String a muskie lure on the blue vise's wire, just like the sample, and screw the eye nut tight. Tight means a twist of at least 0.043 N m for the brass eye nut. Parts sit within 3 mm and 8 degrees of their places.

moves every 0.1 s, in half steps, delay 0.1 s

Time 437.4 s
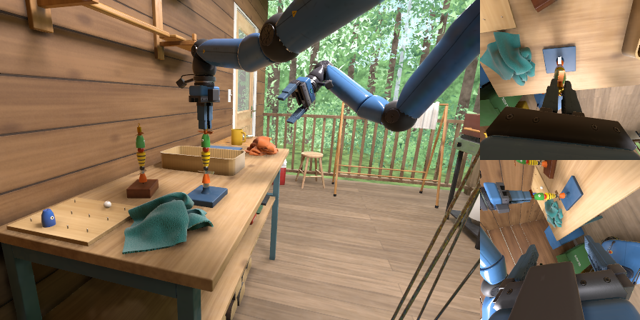C514 R539513484435562456543578546094e621513453 L471527465500600500555500584013e522470403

hold
hold
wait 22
L501500501500502500500
hold
hold
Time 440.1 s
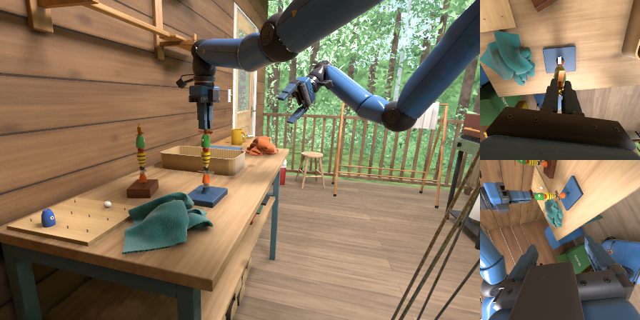C514 R539512484435562456543578546094e621513453 L471527465500600500555500584013e522469404

hold
L501498501500498500500
hold
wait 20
L501498501500502500500
hold
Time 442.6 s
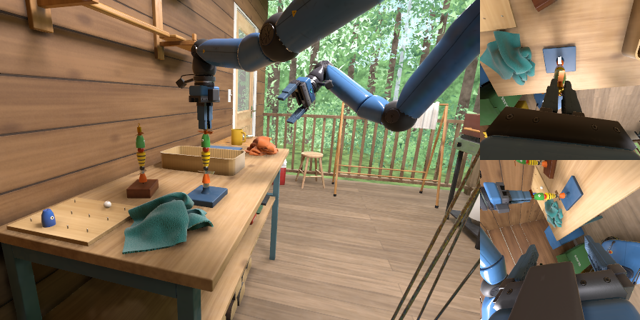C514 R539513484435562456543578546094e621513453 L471527465500600500554500584013e522470403

hold
hold
hold
L501498501500498500500
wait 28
L501500501501502501500
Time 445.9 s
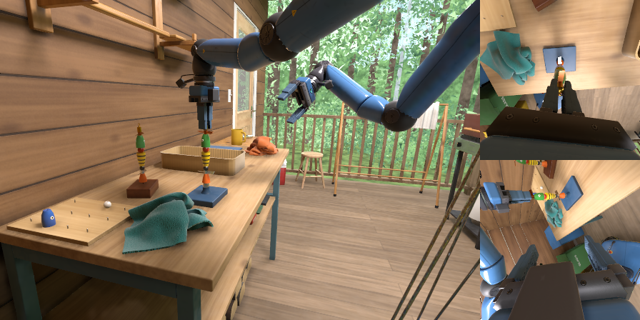C514 R539513484435562456543578546094e621513453 L471527465500600499554500584013e522469404

hold
L501498501500500500500
hold
hold
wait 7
L503500500500498500500
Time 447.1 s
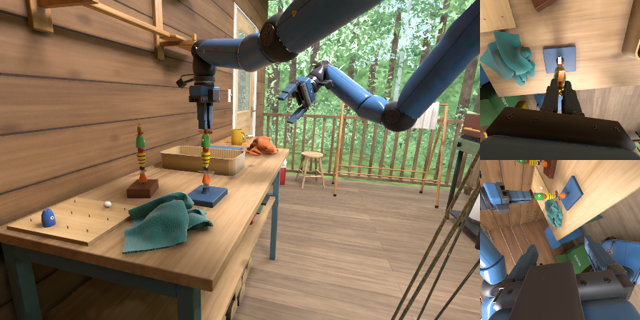C514 R539513484435562456543578546094e621513453 L471527465500600500554500584013e522470403

hold
hold
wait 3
L501498501500502500500
hold
hold
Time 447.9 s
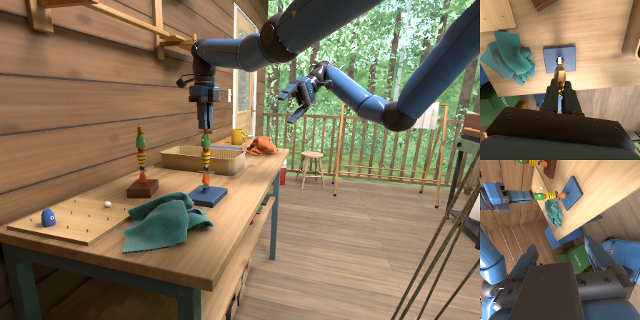C514 R539513484435562456543578546094e621513453 L471527465500600500554500584013e522470403

hold
hold
hold
L503500500500498500500
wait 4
L501498501500502500500
hold
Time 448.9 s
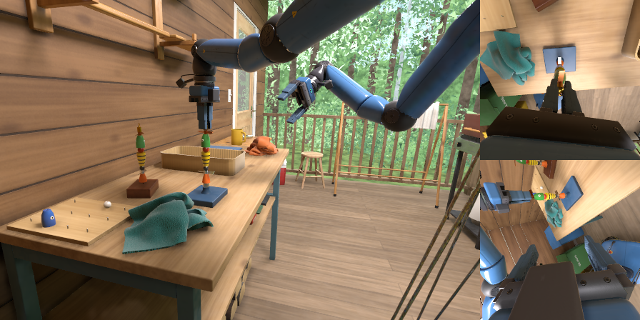C514 R539513484435562456543578546094e621513453 L471527465500600500554500584013e522470403

hold
hold
hold
hold
hold
hold
L503500500500498500500
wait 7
L501500501500502500500
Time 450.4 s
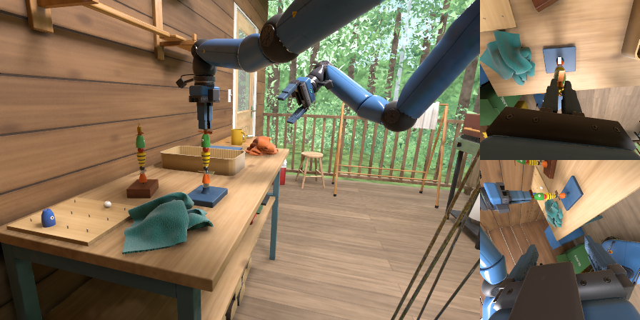C514 R539513484435562456543578546094e621513453 L471527465500600500554500584013e522470403

hold
hold
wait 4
L503500500500498500500
hold
hold
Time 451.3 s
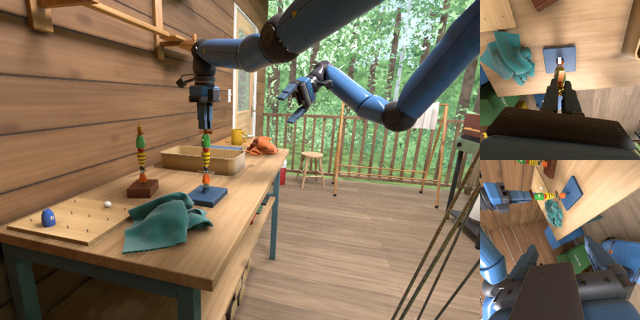C514 R539513484435562456543578546094e621513453 L471527466500600500554500584013e522470403

hold
hold
hold
hold
L501500501500502500500
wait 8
L503500500500498500500
hold
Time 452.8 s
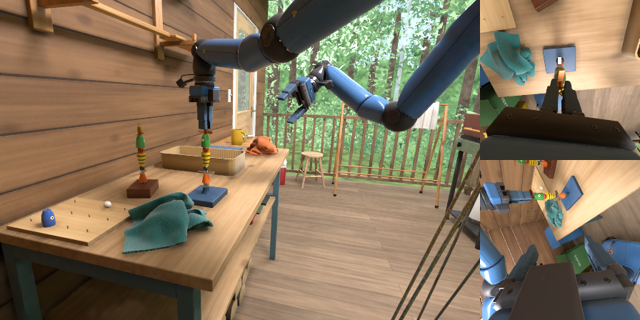C514 R539513484435562456543578546094e621513453 L471527466500600500554500584013e522470403

hold
hold
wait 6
L501500501500502500500
hold
hold
